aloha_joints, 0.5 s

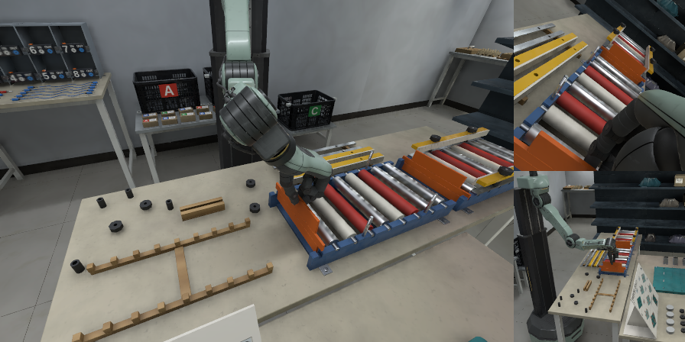R joints -7 36 67 40 -110 -94, 617 183 122, -1 4 -100, -39 92 4, 0, tips 20 47 148, 30 66 150, 8 66 150, -14 51 67. Torso joints 720. Base. Camera 1017 82 487, -81 0 -59, -1 100 2
[-0.114, 0.627, 1.170, 0.705, -1.924, -1.647, 0.00, 0.020, 0.047, 0.148, 0.030, 0.066, 0.150, 0.008, 0.066, 0.150, -0.014, 0.051, 0.067, 0.720, 0.000, 0.000, 0.000]

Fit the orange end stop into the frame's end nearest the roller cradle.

[-0.114, 0.621, 1.111, 0.690, -1.872, -1.691, 0.00, 0.022, 0.070, 0.139, 0.028, 0.054, 0.145, 0.007, 0.055, 0.144, -0.013, 0.051, 0.068, 0.720, 0.000, 0.000, 0.000]
